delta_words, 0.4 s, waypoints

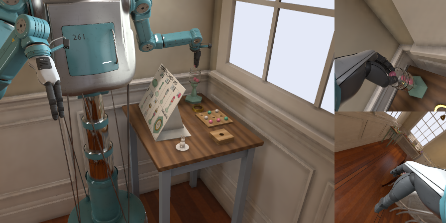R -312 347 706, 0 100 0, 46 0 -89, 96, tips 15 -12 123, 21 106 124, 4 106 125. L 185 527 1654, 1 100 0, -11 0 -99, 15, tips 16 -31 124, 21 -62 125, 4 -62 125. Base. Camera 1559, 0 46 89, 100 -1 0

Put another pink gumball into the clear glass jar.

R right 0 L left 2 down 17 away 2 ccw 1 close 15t501492498i500505498m499504499 B500500500
